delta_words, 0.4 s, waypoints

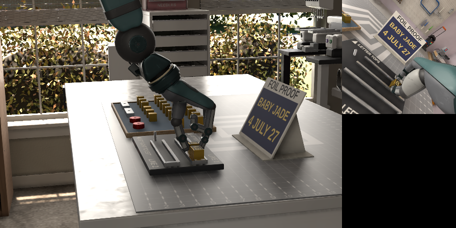R 41 304 1091, 0 100 1, 98 0 19, 7, tips 16 30 124, 16 60 126, 7 45 63. Base. Camera 348, 0 22 98, 100 2 0

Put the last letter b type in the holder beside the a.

R down 2 near 2 tipnear 1 close 7t501513496i502487496m500499501 B499500500
